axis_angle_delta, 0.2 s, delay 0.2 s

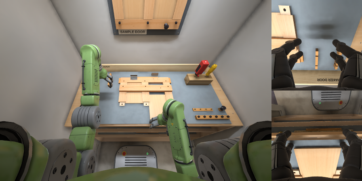R 287 -171 29, 0 0 -100, -1 100 0, 126, tips 19 -71 146, 18 71 146, -18 71 146, -18 -73 146. L 533 222 142, 0 0 -100, 0 100 0, 76, tips 18 46 147, 18 -46 147, -18 -45 147, -18 45 147. Base. Head 0 56. Camera 103 0 705, 56 0 -83, 0 -100 0

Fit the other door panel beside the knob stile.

right position: 0.0 0.0 0.0; gripper: 11.0; thumb: 0.0 0.7 0.0; index: 0.0 -1.0 0.0; middle: 0.0 -1.0 0.0; ring: 0.0 1.2 0.1
left position: 0.0 0.0 0.0; gripper: 7.6; thumb: 0.0 0.0 0.0; index: 0.0 0.0 0.0; middle: 0.0 0.0 0.0; ring: 0.0 0.0 0.0
base: 0.0 0.0 0.0
